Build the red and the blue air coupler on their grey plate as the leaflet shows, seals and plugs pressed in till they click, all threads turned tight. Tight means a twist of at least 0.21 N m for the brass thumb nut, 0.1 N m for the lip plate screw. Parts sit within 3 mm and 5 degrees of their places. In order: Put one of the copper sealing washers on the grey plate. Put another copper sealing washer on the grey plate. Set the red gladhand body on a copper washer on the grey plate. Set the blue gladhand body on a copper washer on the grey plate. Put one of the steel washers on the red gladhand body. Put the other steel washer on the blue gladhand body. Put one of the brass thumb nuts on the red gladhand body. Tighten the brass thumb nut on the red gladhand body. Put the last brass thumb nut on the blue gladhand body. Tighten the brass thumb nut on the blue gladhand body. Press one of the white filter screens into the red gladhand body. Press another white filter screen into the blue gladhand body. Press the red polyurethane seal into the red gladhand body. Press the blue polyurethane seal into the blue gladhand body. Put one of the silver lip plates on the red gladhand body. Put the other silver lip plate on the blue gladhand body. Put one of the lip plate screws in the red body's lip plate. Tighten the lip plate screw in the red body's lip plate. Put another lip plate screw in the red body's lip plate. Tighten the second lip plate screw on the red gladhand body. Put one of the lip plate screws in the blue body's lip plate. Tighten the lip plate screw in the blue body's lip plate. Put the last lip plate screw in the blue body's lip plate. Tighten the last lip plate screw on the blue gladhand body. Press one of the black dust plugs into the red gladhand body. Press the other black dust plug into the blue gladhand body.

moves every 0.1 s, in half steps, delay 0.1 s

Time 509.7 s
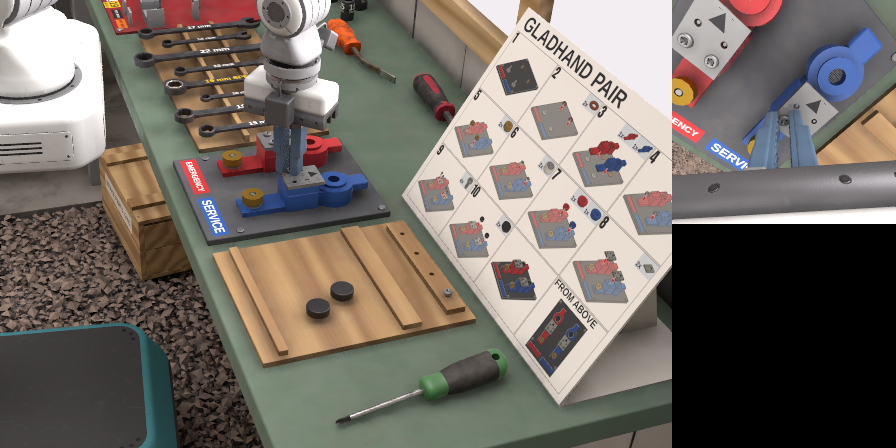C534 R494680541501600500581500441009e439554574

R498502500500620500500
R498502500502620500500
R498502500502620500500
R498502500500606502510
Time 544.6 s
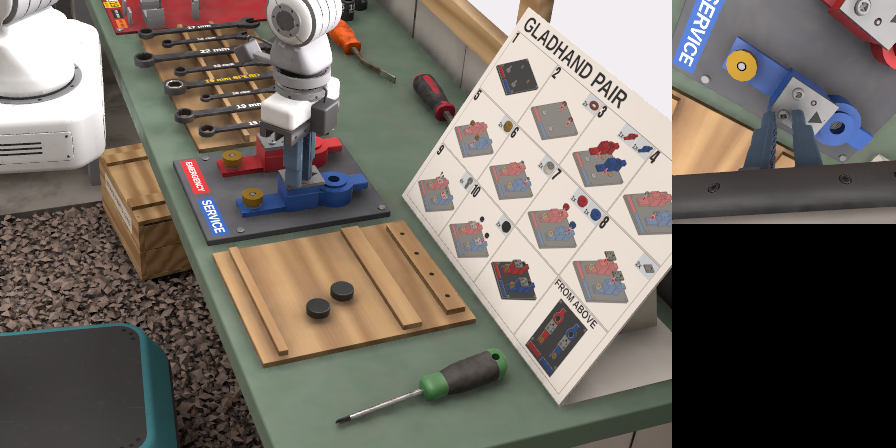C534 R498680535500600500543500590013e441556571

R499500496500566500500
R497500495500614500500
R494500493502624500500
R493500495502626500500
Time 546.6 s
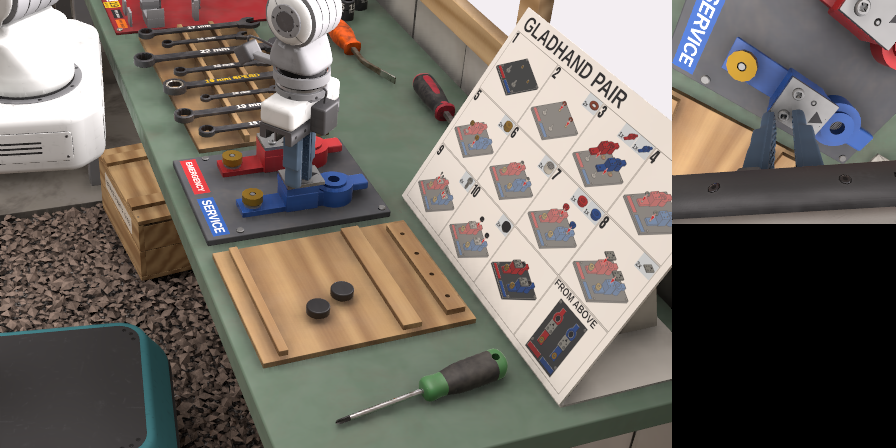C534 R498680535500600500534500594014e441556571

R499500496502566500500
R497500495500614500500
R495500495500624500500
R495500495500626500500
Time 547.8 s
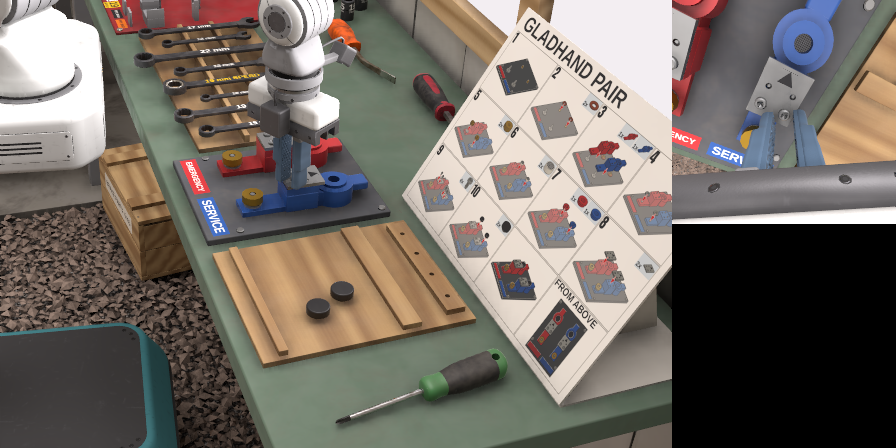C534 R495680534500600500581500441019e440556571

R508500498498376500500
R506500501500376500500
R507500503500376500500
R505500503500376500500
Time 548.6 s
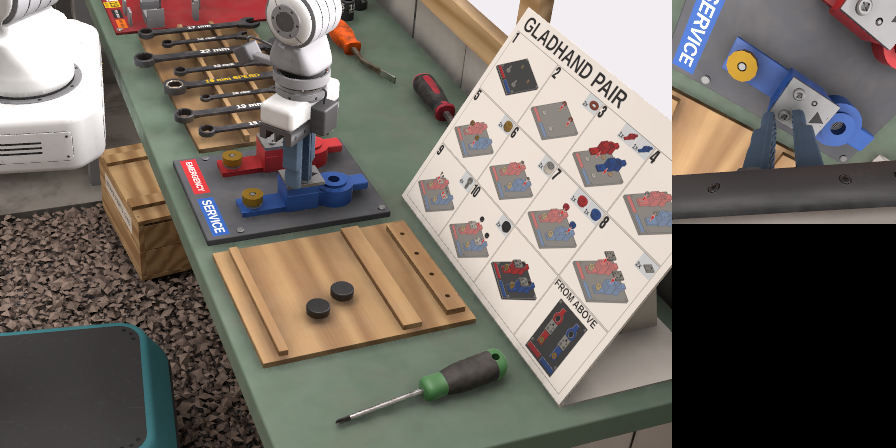C534 R498680535500600500534500594014e441557571

R497500497500566500500
R497500495500614500500
R495500495502624500500
R493500495500626500500
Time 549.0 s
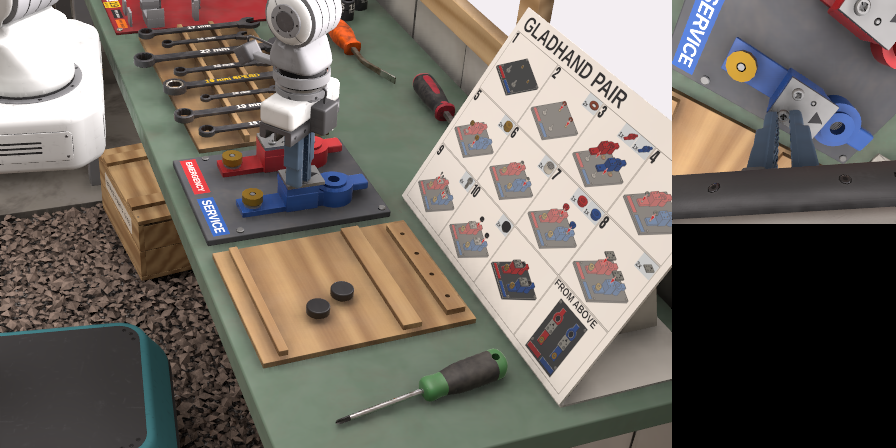C534 R497680535500600500571500570009e441557571

R493500495500626500500
R491500498500624500500
R491500498502624500500
R492500500502624500500
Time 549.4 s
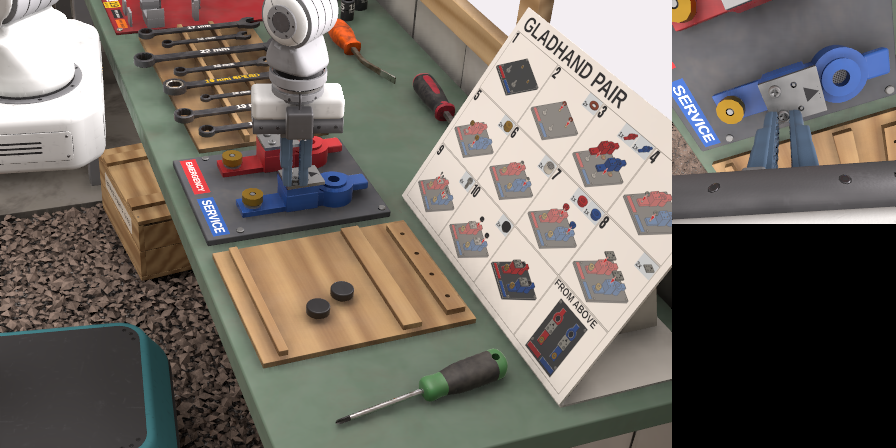C534 R496680534500600500599500488009e440556571

R492500502500608500510
R496500499498524500505
R499500496498434502500
R505498497500386502500
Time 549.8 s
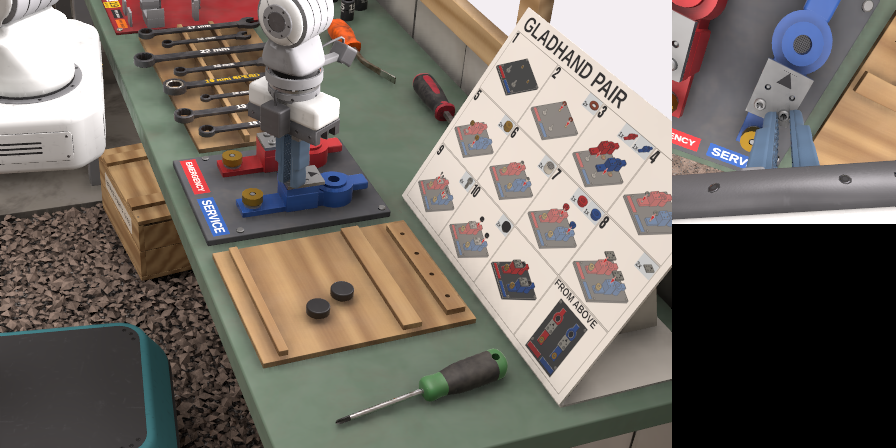C534 R495680535501600500581500441014e440556571

R508498500500376500500
R508500500500374500500
R506500501500374500500
R507500503500376500500
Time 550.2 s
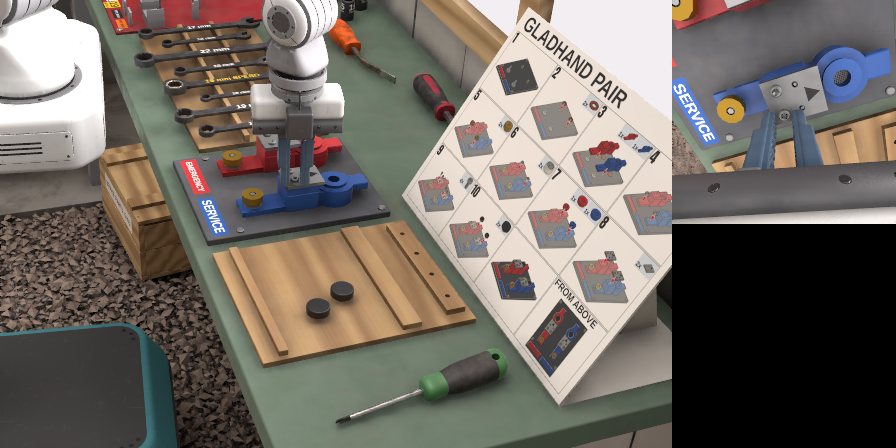C534 R497680534500600500597500522014e441556571

R503500505500376500500
R503500505498376500500
R503500505498392500486
R500500502500476500500
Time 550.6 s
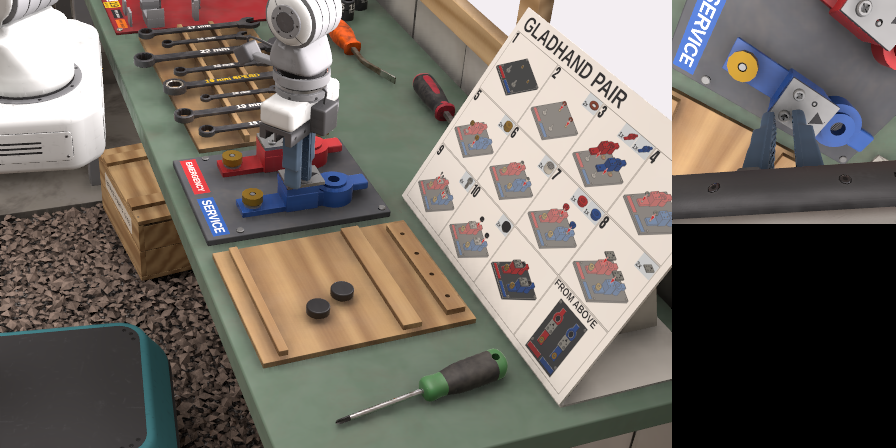C534 R498680535500600500534500594014e441557571

R497500497502566500500
R495500495502614500500
R495500495500624500500
R493500495500626500500
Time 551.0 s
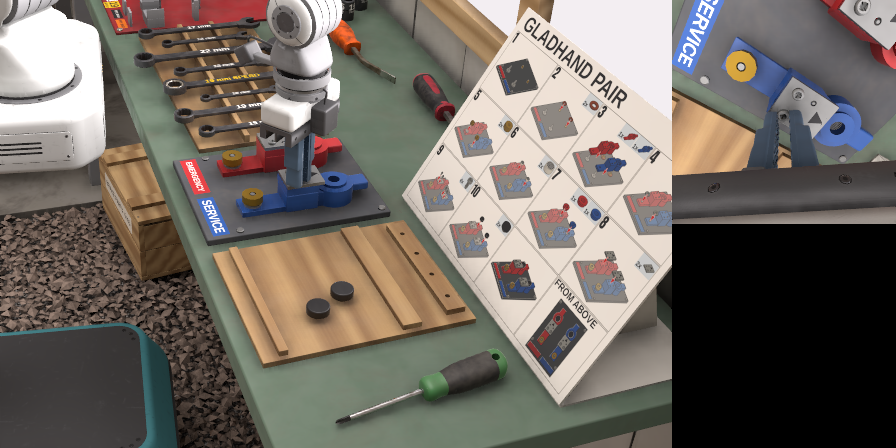C534 R497680535500600501571499570009e441557571

R491500496500626500500
R491500498500624500500
R492500500500624500500
R492500502502624500500
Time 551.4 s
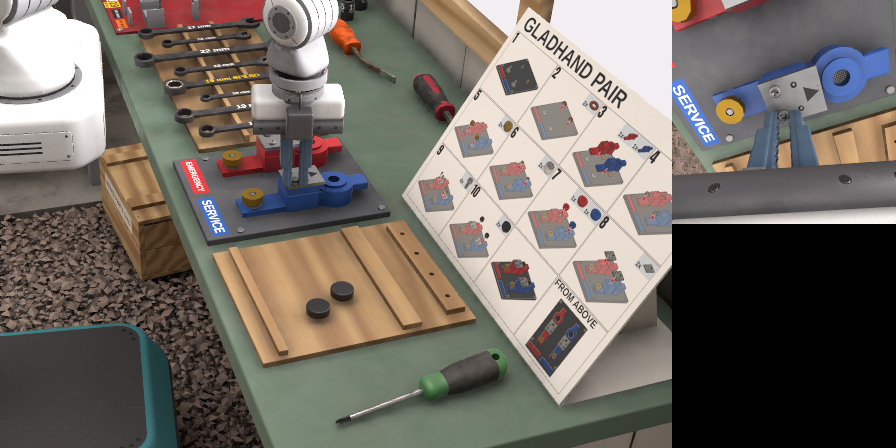C534 R496680534500600500599500488009e440556571

R492500502502616500500
R494500501500574500500
R496500501500530500500
hold
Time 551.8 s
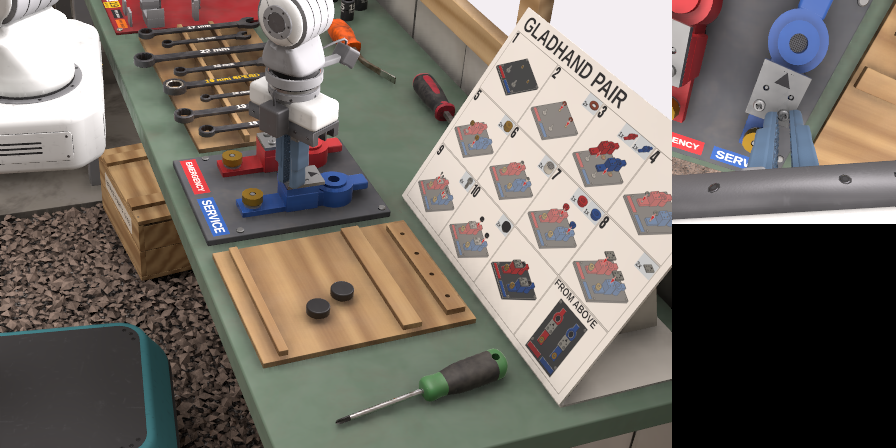C534 R495680535500600500572500430009e440556571

hold
R500500498498448500510
R501500496498398500504
R503500497498376500500
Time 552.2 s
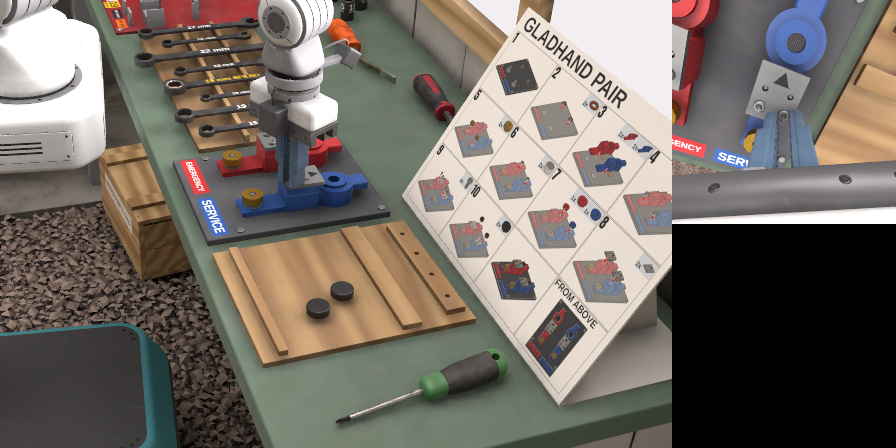C534 R496680534501600500584500446009e440556571

R505500497498374500500
R508498500498374500500
R507498503500374502500
R505500503500376502500
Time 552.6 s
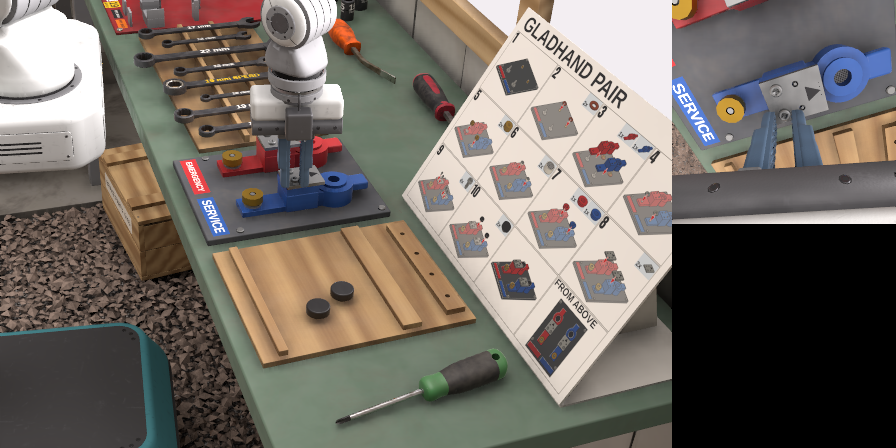C534 R497680534500600500594500533013e441556571

R505500503500376500500
R503500505500376500500
R503500505498392500486
R500500502500474500500
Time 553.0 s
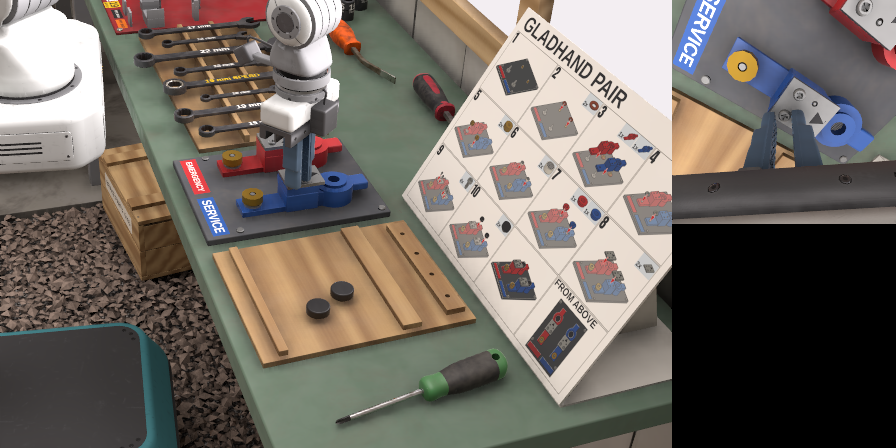C534 R497680535500600501543499590013e441557571

R500500498500566500500
R497498495500616500500
R495498495500624500500
R493498495500624500500
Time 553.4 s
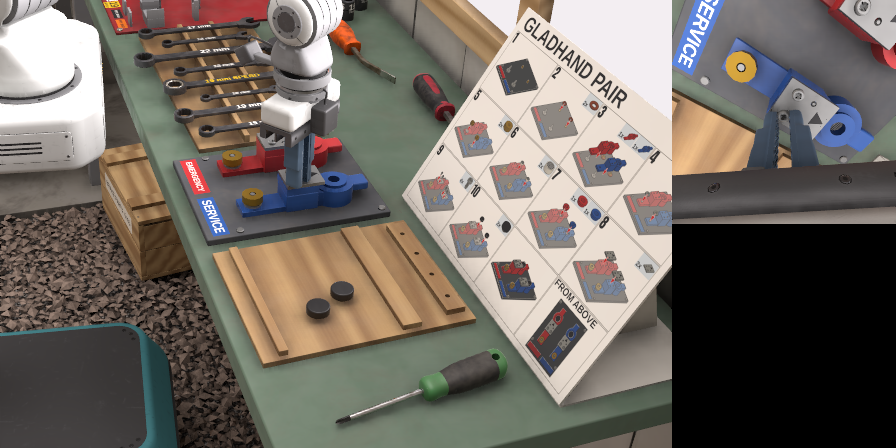C534 R497680535500600500571500570010e441557571

R493498495500624500500
R491498498500624500500
R491498498500626500500
R492498500500626500500
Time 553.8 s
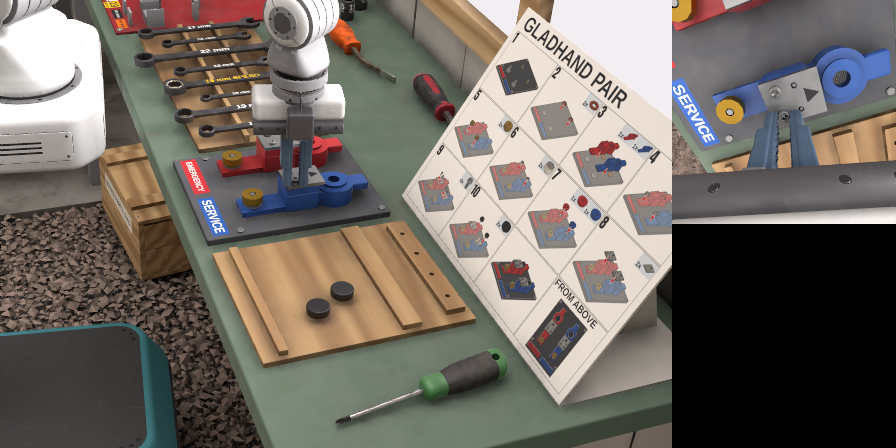C534 R496680534500600500599500488009e440556571

R492498502500608500510
R496498499500524500504
R499498496500438500500
R503500497500418500500
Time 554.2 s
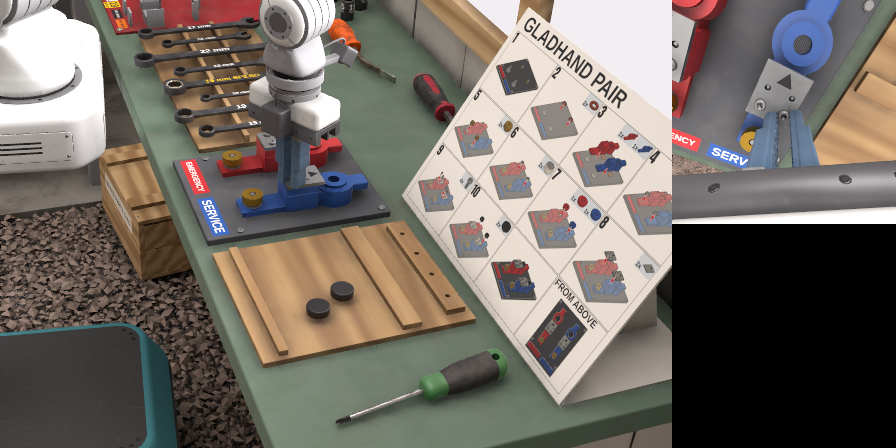C534 R495680535500600500581500441015e440556571

R504500499500440500500
R502500500500456500500
R502498500500458500500
R502500500500458500500
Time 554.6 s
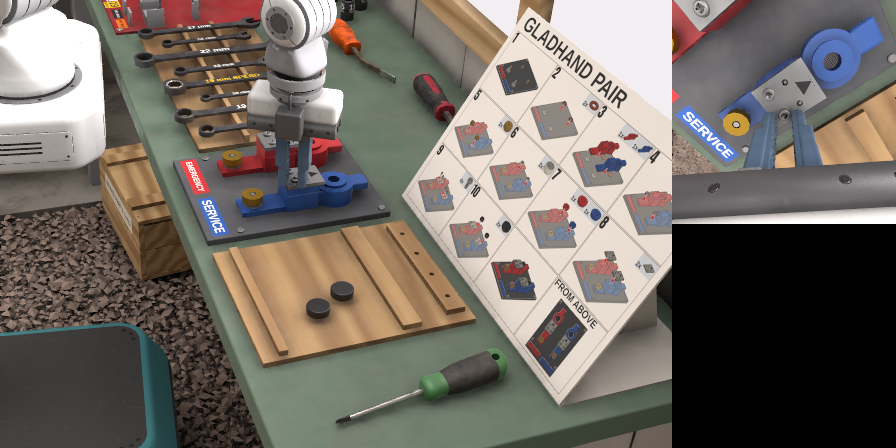C534 R496680534500600501599500488014e440556571

R502500502500454500500
R504500501498426500500
R506500501498396500500
R507500503500380500500
